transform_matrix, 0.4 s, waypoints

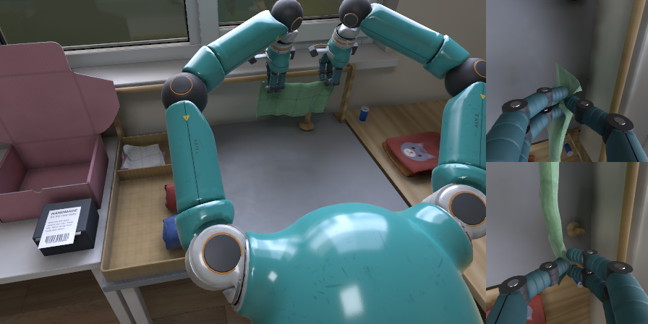R 609 -168 257, 36 -1 -93, 93 -2 36, 0, tips 0 -6 143, 12 7 145, -12 6 145. L 609 1 261, 38 0 -93, 93 0 38, 0, tips 0 6 143, 12 -7 145, -12 -7 146. Base. Camera -226 253 721, 74 -15 -65, -20 -98 0
right matrix: 0.023 0.931 0.365 0.609 1.000 -0.019 -0.014 -0.168 -0.006 0.365 -0.931 0.257; gripper: 0.000; thumb: 0.000 -0.006 0.143; index: 0.012 0.007 0.145; middle: -0.012 0.006 0.145
left matrix: -0.003 0.926 0.377 0.609 1.000 0.002 0.002 0.001 0.001 0.377 -0.926 0.261; gripper: 0.000; thumb: 0.000 0.006 0.143; index: 0.012 -0.007 0.145; middle: -0.012 -0.007 0.146
base: 0.000 0.000 0.000

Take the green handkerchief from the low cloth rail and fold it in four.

right matrix: 0.024 0.989 0.143 0.622 1.000 -0.022 -0.012 -0.069 -0.009 0.143 -0.990 0.169; thumb: 0.000 0.000 0.140; index: 0.012 0.001 0.142; middle: -0.012 0.001 0.142
left matrix: -0.003 0.991 0.136 0.620 1.000 0.003 -0.001 0.103 -0.001 0.136 -0.991 0.171; thumb: 0.000 -0.002 0.140; index: 0.012 0.000 0.142; middle: -0.012 0.000 0.143
